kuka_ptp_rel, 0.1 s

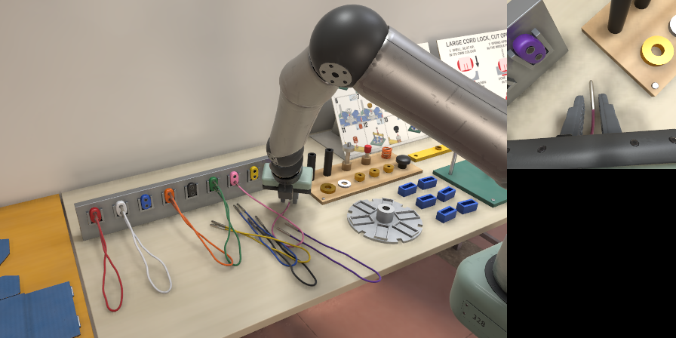R joints 33 56 -42 109 20 14 53, 170 -528 15, -32 -39 -87, -77 64 0, 18. Torso joints 529. Camera 663 232 606, -40 -77 -49, -89 46 0

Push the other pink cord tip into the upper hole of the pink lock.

PTP_REL {A1 -0.13, A2 -0.05, A3 -0.07, A4 0.13, A5 0.01, A6 -0.07, A7 0.04}
GRIP(0.4)
